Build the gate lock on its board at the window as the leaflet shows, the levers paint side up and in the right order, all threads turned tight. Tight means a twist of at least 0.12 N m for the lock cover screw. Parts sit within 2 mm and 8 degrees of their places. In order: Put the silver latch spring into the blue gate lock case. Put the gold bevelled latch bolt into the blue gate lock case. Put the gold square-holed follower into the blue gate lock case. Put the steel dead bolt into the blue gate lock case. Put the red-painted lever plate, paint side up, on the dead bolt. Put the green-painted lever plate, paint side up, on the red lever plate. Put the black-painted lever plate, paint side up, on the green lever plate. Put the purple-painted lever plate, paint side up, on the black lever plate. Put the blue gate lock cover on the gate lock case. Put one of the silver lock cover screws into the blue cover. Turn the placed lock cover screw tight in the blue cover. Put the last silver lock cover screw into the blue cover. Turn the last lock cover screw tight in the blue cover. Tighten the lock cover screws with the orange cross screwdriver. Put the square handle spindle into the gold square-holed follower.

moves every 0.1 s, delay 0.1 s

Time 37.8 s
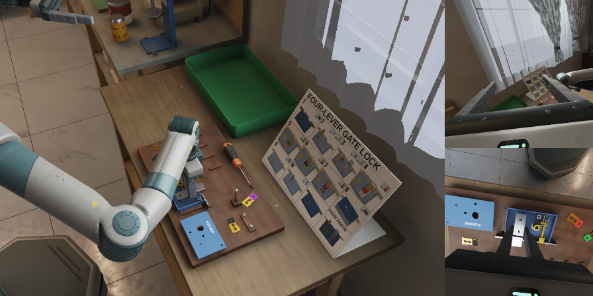C547 R474771458500600500457500590028e445703378 L413656535599507486485512402128e290662607

R498502499
R498503500
R499504500
R499505500
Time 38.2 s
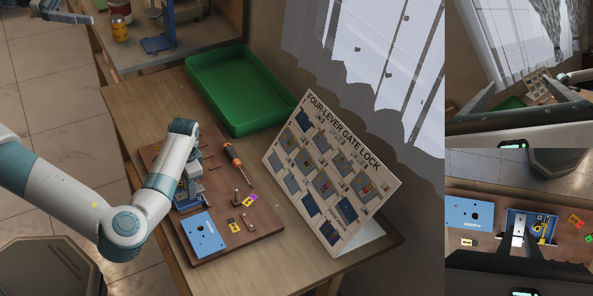C547 R473772458500600500457500590028e445703378 L413656535599507486485512402128e290662607

R499506500
R499508500
R499508500
R499508500
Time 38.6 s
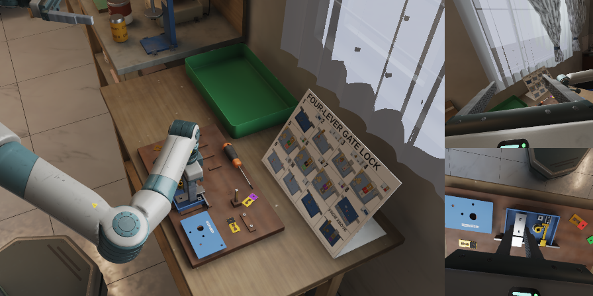C547 R474775458500600500456500590028e445704378 L413656535599507486485512402128e290662607

R499506500
hold
hold
hold
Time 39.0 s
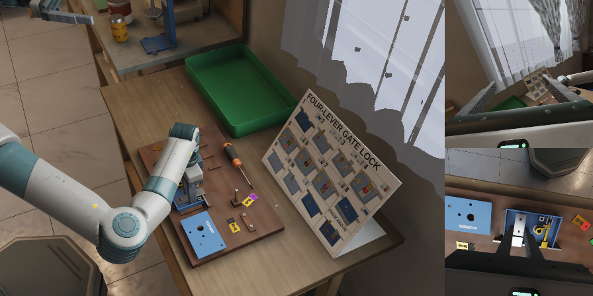C547 R474777458500600500457500590028e444705378 L413655535599507486485512402128e290662607

R499500500500500500510
R499500500500500500507
hold
hold
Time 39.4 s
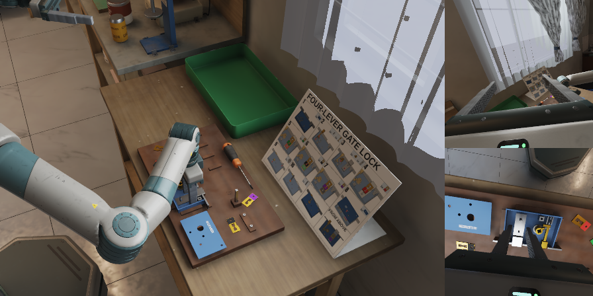C547 R474777458500600500457500590035e444705378 L413656535599507486485512402128e290662607

R497492501
R496478503
R489465512500497500500
R479457526500491500500
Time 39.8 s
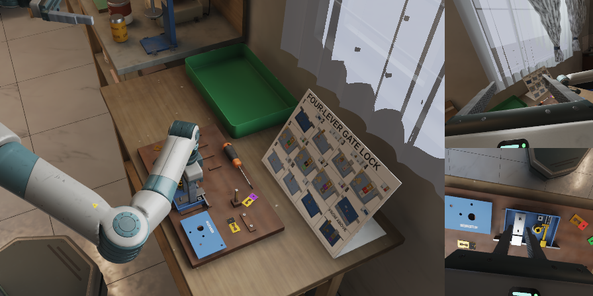C547 R473772459500600500456500590035e445704378 L413656535599507486485512402128e290662607

R469463540500479500500
R464477548500465500500
R462492550500454500500
R462504549500447500500
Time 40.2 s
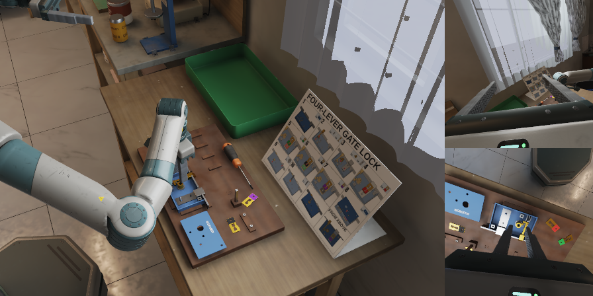C547 R464764471501600500436500577035e447706386 L413655535599507486486512402128e289662607

R462509549500445500500
R462511549500446500500
R465510547500452500500
R469509541500463500500
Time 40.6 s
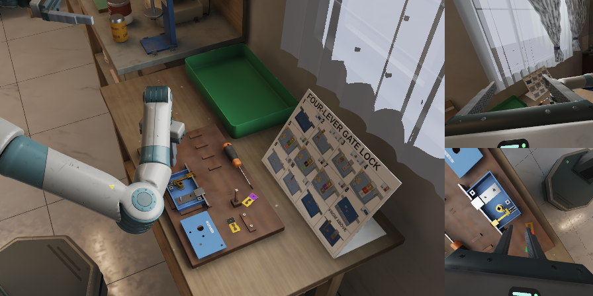C547 R451767489500600500402500520035e449713405 L413656535599507486486512402128e290662607

R476507530500475500500
hold
R493501507
hold
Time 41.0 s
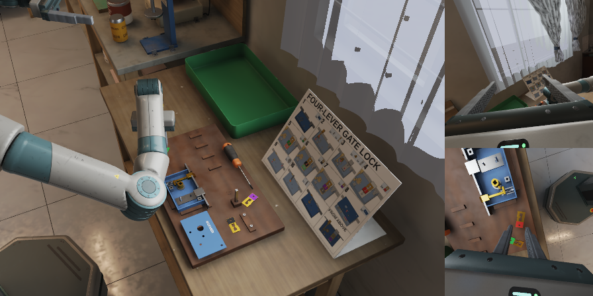C547 R446769496500600499400500498035e449716413 L413656535599507486486512402128e290662606

hold
hold
R499503494501500500505
R499507487501501499500
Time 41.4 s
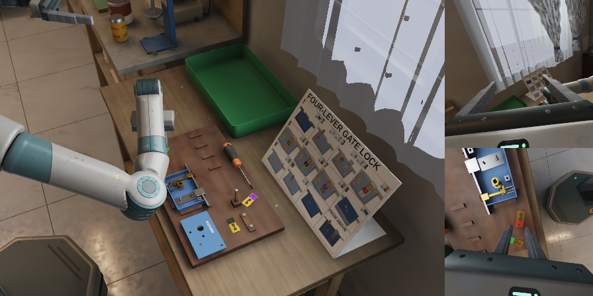C547 R446769496500600500400500498040e449716413 L413656535599507486485512402128e290662606

R499514483
R499518483500502500500
R499519488500501500500
R499517492
